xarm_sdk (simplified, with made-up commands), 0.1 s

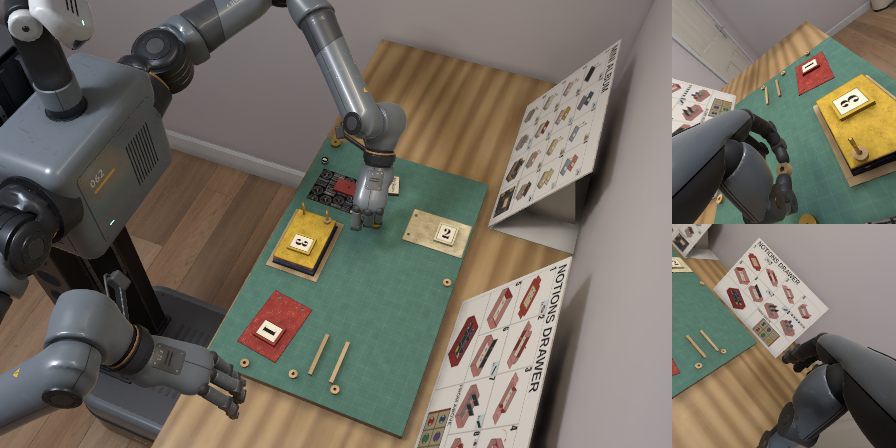R 439 -302 305, -1 1 -100, 97 25 0, 96, tips 17 -13 122, 29 106 123, 6 107 125, -18 107 121. L 510 216 89, 1 0 -100, -19 98 0, 4, tips 17 -31 107, 25 -59 109, 6 -44 66, -13 -42 59. Base. Camera 760 -568 1205, -22 55 -81, 93 38 0
right.set_servo_cartesian([439.3, -302.0, 304.8, -179.7, -0.4, 104.7])
right.set_gripper_position(850)
right.move_thumb(16.9, -12.7, 121.9)
right.move_index(29.1, 106.0, 123.5)
right.move_middle(5.6, 107.0, 124.6)
right.move_ring(-18.0, 106.8, 121.1)
left.set_servo_cartesian([509.9, 216.0, 88.8, 179.9, 0.5, -168.8])
left.set_gripper_position(33)
left.move_thumb(17.4, -31.4, 106.8)
left.move_index(25.0, -59.1, 109.0)
left.move_middle(5.6, -44.1, 66.2)
left.move_ring(-13.5, -42.3, 58.8)
base.move(0.0, 0.0, 0.0)

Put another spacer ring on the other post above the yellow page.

right.set_servo_cartesian([439.3, -301.5, 304.8, -179.7, -0.3, 104.7])
right.move_thumb(16.8, -12.7, 121.9)
left.set_servo_cartesian([465.9, 211.3, 95.5, 179.6, -0.1, -184.7])
left.set_gripper_position(0)
left.move_thumb(18.2, -34.4, 105.9)
left.move_index(25.1, -55.5, 107.4)
left.move_middle(5.6, -44.6, 64.0)
left.move_ring(-13.4, -42.5, 57.1)
